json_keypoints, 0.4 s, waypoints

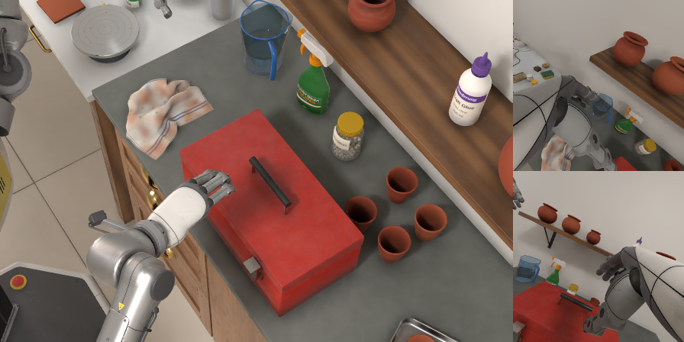R 543 40 342, 19 57 -80, 56 60 57, 81, tips 11 4 134, 24 103 136, 6 100 135, -11 99 131. L 401 429 440, 74 -8 -67, 11 -97 23, 104, tips 9 10 133, 25 -112 135, 7 -113 135, -11 -113 131. Camera 766 -678 1621, -9 53 -85, 98 19 1
{"right": {"points": [519.8, -28.5, 437.9, 514.9, 10.0, 313.7, 571.3, 70.7, 371.2], "thumb": [10.9, 4.0, 134.2], "index": [24.4, 102.6, 135.8], "middle": [6.4, 99.6, 135.3], "ring": [-11.3, 99.2, 131.3]}, "left": {"points": [312.0, 438.0, 519.7, 407.4, 368.8, 453.9, 394.3, 488.4, 425.3], "thumb": [8.8, 9.9, 133.1], "index": [24.9, -112.4, 134.9], "middle": [6.5, -112.6, 135.3], "ring": [-11.4, -113.2, 131.3]}}

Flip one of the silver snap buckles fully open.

{"right": {"points": [491.5, 58.0, 385.9, 493.7, 85.4, 259.1, 537.5, 155.5, 313.6], "thumb": [11.3, 4.0, 134.0], "index": [24.6, 101.3, 135.8], "middle": [6.4, 98.0, 135.3], "ring": [-11.3, 98.4, 131.3]}, "left": {"points": [311.9, 438.5, 519.5, 407.4, 369.1, 453.9, 394.5, 488.8, 425.2]}}
